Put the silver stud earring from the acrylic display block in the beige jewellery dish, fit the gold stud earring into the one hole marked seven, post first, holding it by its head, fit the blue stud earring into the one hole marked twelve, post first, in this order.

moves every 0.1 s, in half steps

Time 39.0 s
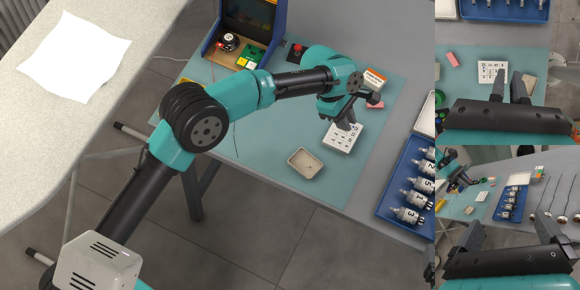C562 R608830356510534593598512485094 L564850446536589472440500420014

done
